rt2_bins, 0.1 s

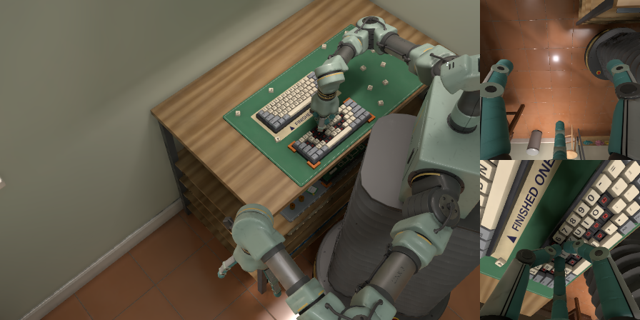R 374 -188 59, -1 0 -100, -92 39 1, 8, tips 0 -6 145, 13 7 146, -14 7 146. L 402 434 245, 0 0 -100, 0 -100 0, 142, tips 0 82 147, 71 -41 147, -71 -41 147. Base. Camera 257 825 1386, 21 -50 -84, -94 -34 -4

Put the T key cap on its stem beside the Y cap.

0 128 128 128 128 128 128 255 128 128 128 128 128 128 128 128 128 128 128 128 128 128 128 0 128 128 128 128 128 128 128 128 128 128 128 128
